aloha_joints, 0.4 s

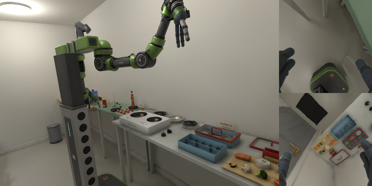R joints 84 83 69 -35 -114 -148, 94 -866 1518, 2 -13 -99, 76 64 -7, 126, tips 0 -75 146, 12 74 147, -12 74 147. L joints 58 12 93 42 -104 85, 390 579 934, 9 10 -99, 72 -70 0, 115, tips 0 67 145, 12 -66 147, -12 -66 147. Torso joints 721. Base. Camera -620 -1240 1429, 71 69 -18, 68 -73 -9
[1.020, 0.207, 1.625, 0.730, -1.810, 1.491, 0.92, 0.000, 0.067, 0.145, 0.012, -0.066, 0.147, -0.012, -0.066, 0.147, 1.461, 1.442, 1.200, -0.619, -1.993, -2.577, 1.00, 0.000, -0.075, 0.146, 0.012, 0.074, 0.147, -0.012, 0.074, 0.147, 0.721, 0.000, 0.000, 0.000]

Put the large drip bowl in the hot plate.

[1.019, 0.198, 1.646, 0.731, -1.816, 1.496, 0.92, 0.000, 0.067, 0.145, 0.012, -0.066, 0.147, -0.012, -0.066, 0.147, 1.467, 1.446, 1.178, -0.610, -1.980, -2.569, 1.00, 0.000, -0.075, 0.146, 0.012, 0.074, 0.147, -0.012, 0.074, 0.147, 0.721, -0.010, -0.042, -0.025]
